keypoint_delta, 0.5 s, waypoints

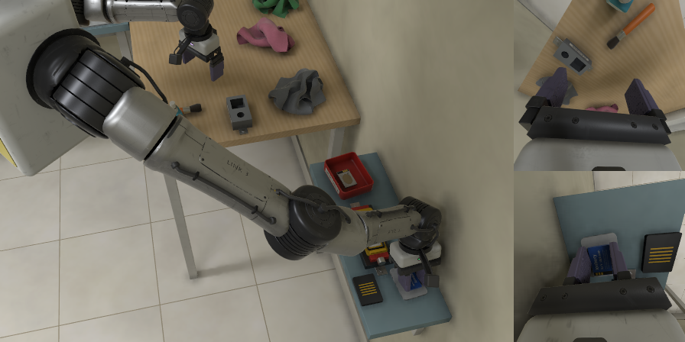R 329 1099 537, 10 94 -33, -96 0 -28, 33. L -157 946 1079, 0 100 0, -75 0 66, 94. Base. Camera 1133, -1 79 61, 100 2 0

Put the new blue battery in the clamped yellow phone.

R476458537495498488506497494 L500500500 B500500500
